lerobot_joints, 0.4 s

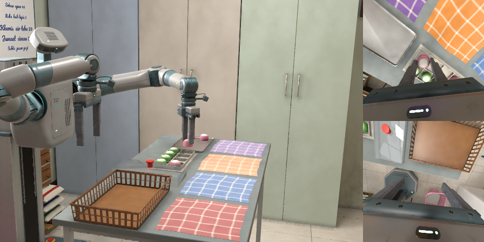R joints 131 66 -103 130 -62 98 -116, 403 -332 201, 0 0 -100, 0 -100 0, 128. L joints 102 32 -98 89 -80 88 -83, 663 179 78, 0 0 -100, 66 -75 0, 44. Torso joints 558. Base. Camera 1005 -1646 569, -20 96 -21, 98 20 2
{"right_j1.pos": 130.9, "right_j2.pos": 66.0, "right_j3.pos": -103.4, "right_j4.pos": 130.2, "right_j5.pos": -62.0, "right_j6.pos": 97.9, "right_j7.pos": -115.8, "right_grip.pos": 100, "left_j1.pos": 101.6, "left_j2.pos": 32.1, "left_j3.pos": -98.4, "left_j4.pos": 88.8, "left_j5.pos": -80.2, "left_j6.pos": 87.8, "left_j7.pos": -82.8, "left_grip.pos": 35, "t1.pos": 557.8, "forward.pos": 0.0, "left.pos": 0.0, "turn_left.pos": 0.0}

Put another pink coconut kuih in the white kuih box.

{"right_j1.pos": 130.8, "right_j2.pos": 66.0, "right_j3.pos": -103.5, "right_j4.pos": 130.3, "right_j5.pos": -62.1, "right_j6.pos": 97.8, "right_j7.pos": -115.8, "right_grip.pos": 100, "left_j1.pos": 101.4, "left_j2.pos": 23.9, "left_j3.pos": -98.4, "left_j4.pos": 87.9, "left_j5.pos": -79.5, "left_j6.pos": 86.3, "left_j7.pos": -75.6, "left_grip.pos": 34, "t1.pos": 558.3, "forward.pos": 0.0, "left.pos": 0.0, "turn_left.pos": 0.0}
